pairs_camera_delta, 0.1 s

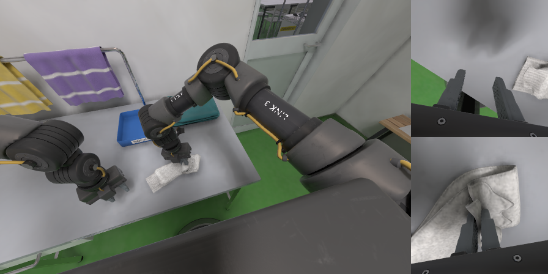R -96 120 632, 24 64 73, 97 -13 -20, 7. L -312 203 493, 0 62 79, 74 -53 42, 42. Base. Head -15 52. Camera 1398, 0 -62 -79

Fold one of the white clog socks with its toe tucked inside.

R: position x=+16 y=-2 z=+3 rotation rx=+0.0 ry=+1.5 rz=+2.0 grip=-1 | L: position x=-1 y=+2 z=-1 rotation rx=+0.0 ry=-0.3 rz=-0.4 | base forward=+0 left=+0 turn_left=+2.0
